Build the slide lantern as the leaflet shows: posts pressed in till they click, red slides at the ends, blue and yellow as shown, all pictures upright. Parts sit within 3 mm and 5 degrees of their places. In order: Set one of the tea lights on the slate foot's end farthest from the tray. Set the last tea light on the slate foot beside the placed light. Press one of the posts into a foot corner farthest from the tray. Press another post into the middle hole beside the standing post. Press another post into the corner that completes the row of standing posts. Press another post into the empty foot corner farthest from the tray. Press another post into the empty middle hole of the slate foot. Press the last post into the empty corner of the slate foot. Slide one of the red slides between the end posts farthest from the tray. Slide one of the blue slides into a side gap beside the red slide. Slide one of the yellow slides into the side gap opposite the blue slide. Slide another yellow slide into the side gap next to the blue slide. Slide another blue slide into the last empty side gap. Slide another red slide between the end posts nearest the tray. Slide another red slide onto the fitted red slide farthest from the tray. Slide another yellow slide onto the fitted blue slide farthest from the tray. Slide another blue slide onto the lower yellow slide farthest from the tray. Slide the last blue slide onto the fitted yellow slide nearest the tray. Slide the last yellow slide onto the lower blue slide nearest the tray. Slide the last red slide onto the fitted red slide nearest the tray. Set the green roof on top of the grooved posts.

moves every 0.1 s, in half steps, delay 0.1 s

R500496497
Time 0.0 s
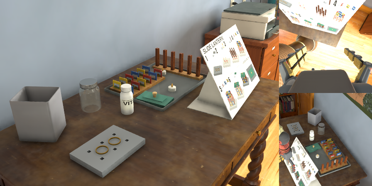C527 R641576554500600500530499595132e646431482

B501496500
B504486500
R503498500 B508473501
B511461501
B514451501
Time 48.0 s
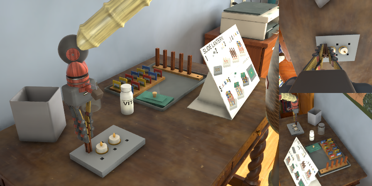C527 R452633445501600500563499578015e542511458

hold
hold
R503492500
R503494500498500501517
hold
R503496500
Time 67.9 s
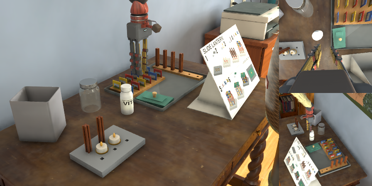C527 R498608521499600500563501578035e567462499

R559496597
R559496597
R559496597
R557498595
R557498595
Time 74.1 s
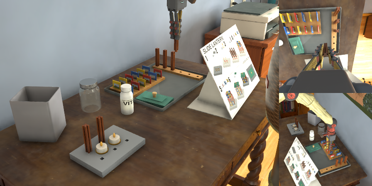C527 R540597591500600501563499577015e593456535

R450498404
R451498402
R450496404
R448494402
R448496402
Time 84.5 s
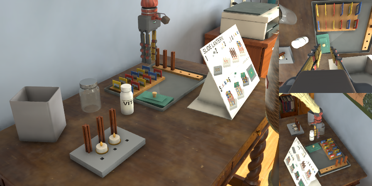C527 R509607549500600500563500578035e573462515

R549496600
R550498599
R550498599
R547496599
R547494599
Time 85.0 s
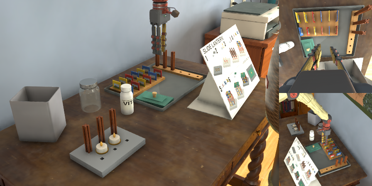C527 R521608576500600500563500578035e580464530

R549496598
R549496598
R548498596
R546508595
R543522584
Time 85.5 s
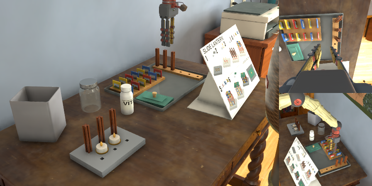C527 R534607604500600500563500578035e588470544

R529538559
R516550528
R505542506
R502522496
R502506496501502502500
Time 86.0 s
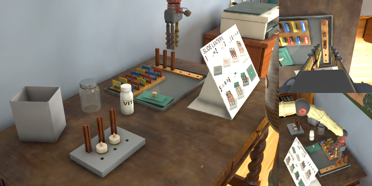C527 R540618618500600500563500578035e590481553

hold
hold
R500496497
hold
hold
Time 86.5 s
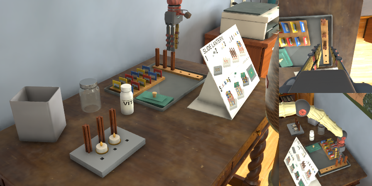C527 R541619618500600500564500577035e590482554

hold
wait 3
R502496496
R500496494
R500496494
hold
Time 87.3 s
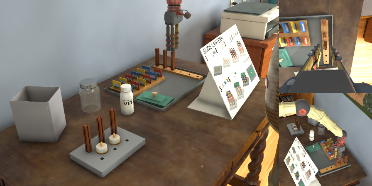C527 R540619617500600500564500577035e590482553

hold
R502514496500500500493
R502532496
R502550496
R502554499
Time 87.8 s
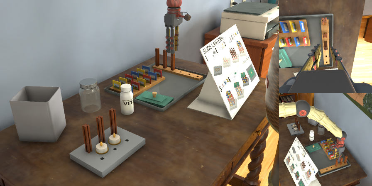C527 R540623617500600500564500577035e589485554

R502544496
R500524497
R500506497
hold
hold
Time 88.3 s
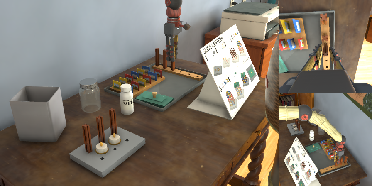C527 R540633617500600500564500577028e587492556

R503496497500500500472
hold
hold
hold
hold
hold
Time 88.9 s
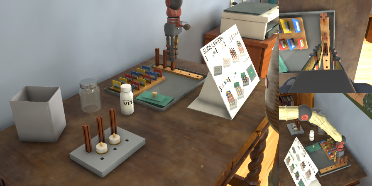C527 R540633617500600500564500577024e587492556

hold
hold
hold
hold
hold
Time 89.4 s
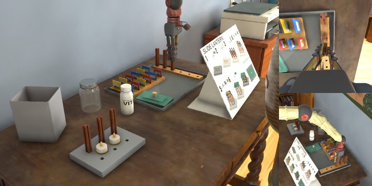C527 R540633617500600500564500577015e587492556

hold
R500478497
R500458497
R502428499
R502408496
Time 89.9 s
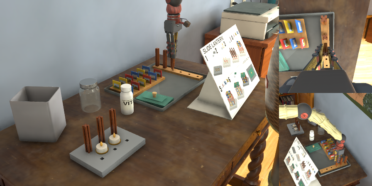C527 R540628617500600500564500577015e588489555

R498392488
R492392475
R481404453
R471422432
R465448412
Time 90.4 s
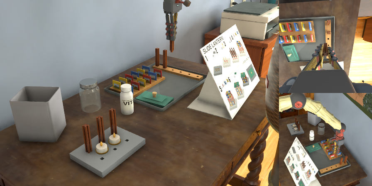C527 R537602610500600500564500577015e591470547

R460470403
R459486399
R459494399
R460498397
R460496397
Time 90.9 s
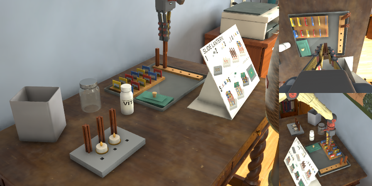C527 R526597585500600500564500577015e586459533

R460494397
R460496395
R459496396
R459496399500500500500
R459496399
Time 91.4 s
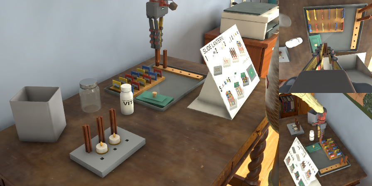C527 R515597557500600500564500577015e581455519

R460498397
R460498400
R460496400
R460496400
R460496400
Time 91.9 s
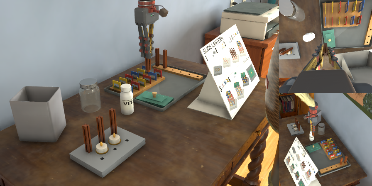C527 R504597530500600501564499577015e574454504

R460496400
R460498400
R461498402
R460498403
R457496403498498501500
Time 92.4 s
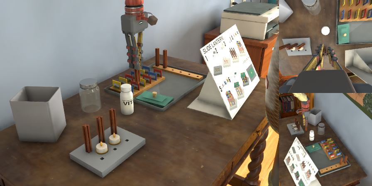C527 R492597503501600501564499577015e569456490

R461496402
R461496402
R461496402
R460496403
R460496403
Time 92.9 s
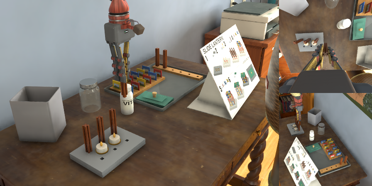C527 R481597476500600501563499578015e563460476

R461498402
R458498402
R460504403
R462516406
R468540417
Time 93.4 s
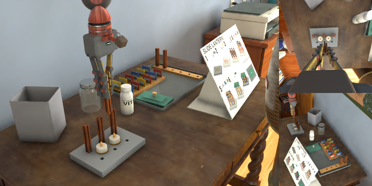C527 R469599449501600501563499578015e557469462

R473562431
R484584453
R491592474
R498584491
R503566500
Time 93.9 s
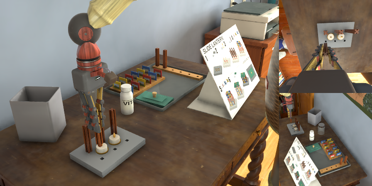C527 R463619434501600501563499578015e549488453

R505542506
R507524505
R503506503
hold
hold
